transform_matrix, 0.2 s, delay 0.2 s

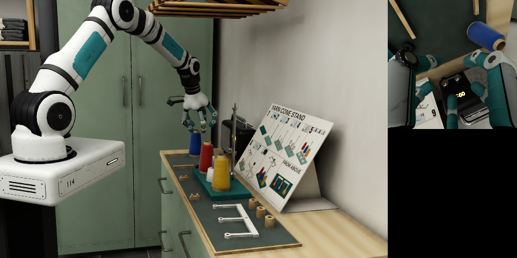R 243 684 170, 10 34 -94, 62 71 32, 66, tips 0 -41 146, 39 -13 146, 24 33 146, -24 33 146, -39 -12 146. Base. Camera 691 -740 463, -31 93 -20, 95 32 1
matrix: -0.778 0.620 0.098 0.243 0.612 0.715 0.338 0.684 0.140 0.323 -0.936 0.170; gripper: 0.066; thumb: 0.000 -0.041 0.146; index: 0.039 -0.013 0.146; middle: 0.024 0.033 0.146; ring: -0.024 0.033 0.146; little: -0.039 -0.012 0.146
base: 0.000 0.000 0.000

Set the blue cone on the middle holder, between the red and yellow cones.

matrix: -0.803 0.592 0.074 0.202 0.570 0.726 0.385 0.768 0.174 0.352 -0.920 0.160; gripper: 0.067; middle: 0.024 0.034 0.146; ring: -0.025 0.034 0.146
